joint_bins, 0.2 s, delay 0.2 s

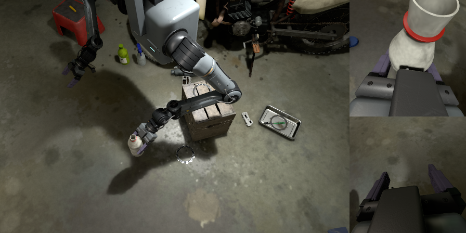R joints 16 67 -71 120 37 -52 60, 456 -332 440, 80 -14 -58, -17 -98 0, 94. L joints -37 25 -12 130 17 -36 15, 384 260 440, 82 0 -57, 0 -100 0, 70. Torso joints 25. Base. Camera 487 709 1613, -28 -35 -90, -78 63 0

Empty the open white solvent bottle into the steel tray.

128 128 129 128 126 128 129 255 130 127 127 127 128 127 127 165 128 85 143 137
